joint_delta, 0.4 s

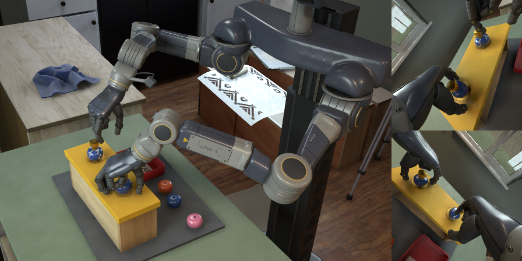R joints 58 94 -75 101 73 -74 39, 531 -230 200, 0 0 -100, 100 10 0, 27, tips 15 17 124, 17 75 125, 6 43 74, -10 40 66, -21 39 59. L joints 8 82 -69 65 67 -68 10, 601 -60 152, 0 -1 -100, -72 69 -1, 66, tips 15 -5 124, 24 -87 125, 6 -87 125, -10 -40 64, -21 -39 58. Torso joints 525. Base. Camera 1108 768 957, -56 -62 -54, -75 66 3

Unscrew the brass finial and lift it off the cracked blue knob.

R489502493448490503497501t500501500i498501500m500500499r500500500l499500500 L504486492500493511497499t501498500i501499500m500500501r500500500l500500499 T498 B500500500
